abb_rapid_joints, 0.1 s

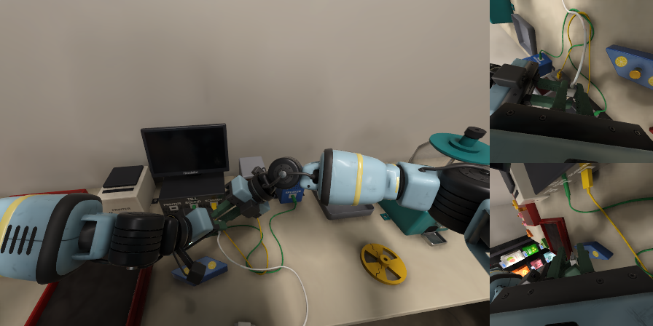R joints 97 32 -94 97 -68 40 47, 473 23 130, -3 77 -64, 2 -64 -77, 22. L joints 107 38 -108 128 -143 46 -54, 439 26 130, 48 -54 -69, -5 77 -63, 16. Torso joints 476. Base. Camera 151 -9 559, 78 -8 -62, -10 -99 0
T_ROB_R: MoveAbsJ [96.8,31.7,-93.8,96.9,-67.7,39.6,46.9], vmax, fine, tool0;
T_ROB_R: g_MoveTo 22.3;
T_ROB_L: MoveAbsJ [107.0,38.2,-108.3,127.6,-143.3,46.4,-54.4], vmax, fine, tool0;
T_ROB_L: g_MoveTo 15.9;
Set_torso [475.9];
Set_base [0.0,0.0,0.0];

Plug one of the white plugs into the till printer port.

T_ROB_R: MoveAbsJ [98.1,34.3,-93.2,98.6,-67.0,41.2,47.1], vmax, fine, tool0;
T_ROB_L: MoveAbsJ [107.4,37.9,-108.7,127.3,-142.8,46.7,-54.9], vmax, fine, tool0;
T_ROB_L: g_MoveTo 0.0;
Set_base [0.0,-0.1,0.0];
